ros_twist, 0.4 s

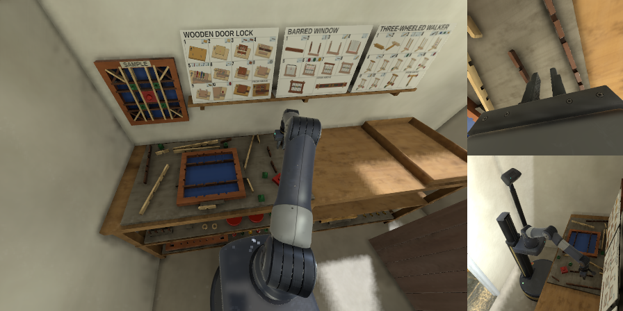R 656 -247 88, 2 0 -100, -13 -99 -1, 22. Base. Head -8 48. Camera 20 141 769, 66 -10 -74, -15 -99 0

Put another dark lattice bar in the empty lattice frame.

twist: {linear: {x: 0.004, y: -0.129, z: -0.003}, angular: {x: 0.00, y: -0.01, z: 0.41}}
gripper: {position: 0.022}
cmd_vel: {linear: {x: 0.000, y: 0.000}, angular: {z: 0.000}}
head: {pan: 0.00, tilt: 0.00}
